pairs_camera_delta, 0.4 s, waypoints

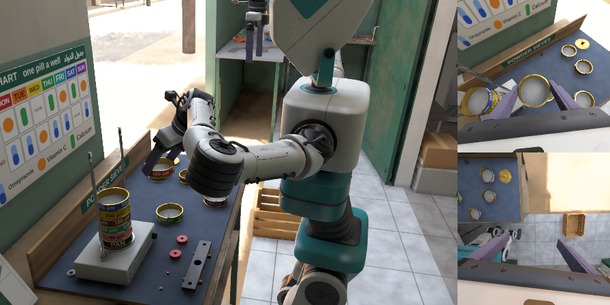R 99 -374 1532, -3 90 43, 33 -39 86, 128. L -197 33 1106, -49 58 65, 59 -33 74, 82. Base. Camera 1596, 3 -90 -43

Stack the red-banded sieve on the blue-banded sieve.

R: position x=+0 y=+0 z=+0 rotation rx=+0.1 ry=+0.0 rz=+0.0 | L: position x=-36 y=+38 z=-128 rotation rx=+0.6 ry=-17.9 rz=-8.6 grip=-10 | base forward=+0 left=+0 turn_left=+0.0
